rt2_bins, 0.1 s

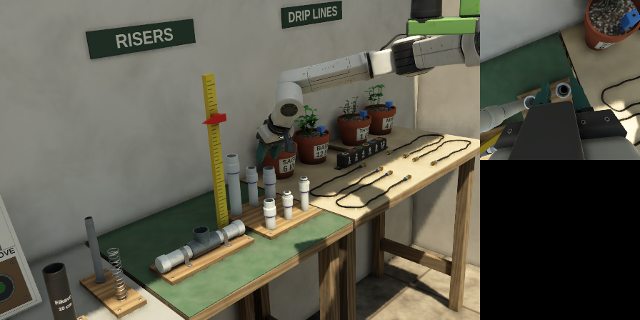R 966 -202 149, 50 -25 -83, -45 -89 0, 41. Base. Camera 276 982 619, 52 -79 -33, -85 -53 -8

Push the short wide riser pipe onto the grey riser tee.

0 129 127 126 128 128 128 108 128 128 128
